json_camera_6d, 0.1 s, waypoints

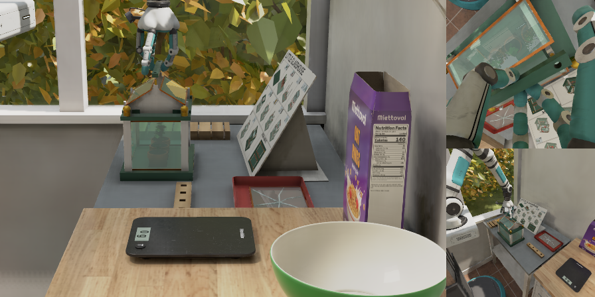R -165 -215 1920, -1 97 26, 100 0 2, 13, tips 0 -16 147, 89 -29 145, 8 11 146, -8 11 147, -89 -29 145. Base. Camera 594, 1 -96 -28
{"arm": {"position": [-0.165, -0.215, 1.920], "rotation": [-0.020, -0.256, 0.967, 1.000, 0.004, 0.022], "gripper": 0.013, "thumb": [0.000, -0.016, 0.147], "index": [0.089, -0.029, 0.145], "middle": [0.008, 0.011, 0.146], "ring": [-0.008, 0.011, 0.147], "little": [-0.089, -0.029, 0.145]}, "base": [0.000, 0.000, 0.000]}

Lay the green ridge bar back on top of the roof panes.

{"arm": {"position": [-0.165, -0.209, 1.920], "rotation": [-0.020, -0.257, 0.966, 1.000, 0.003, 0.022], "gripper": 0.001, "thumb": [0.000, -0.007, 0.142], "index": [0.089, -0.029, 0.146], "middle": [0.007, 0.004, 0.142], "ring": [-0.008, 0.005, 0.144], "little": [-0.089, -0.029, 0.145]}, "base": [0.000, 0.000, 0.000]}
